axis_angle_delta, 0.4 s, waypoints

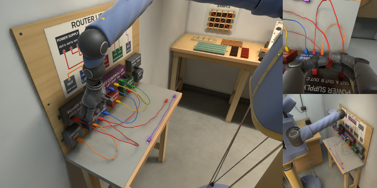R 769 224 223, 22 -6 -97, 4 100 -6, 5, tips 0 -16 160, 15 9 162, -15 15 161. Base. Camera 332 683 768, 33 -74 -58, -91 -41 0

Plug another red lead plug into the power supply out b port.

position: 2.9 -0.1 -0.7; rotation: 0.22 -0.78 0.59 0.6; gripper: 0.0; thumb: 0.0 2.7 -2.0; index: 0.0 -2.4 -1.7; middle: 0.0 -2.3 -1.4
base: 0.0 0.0 0.0
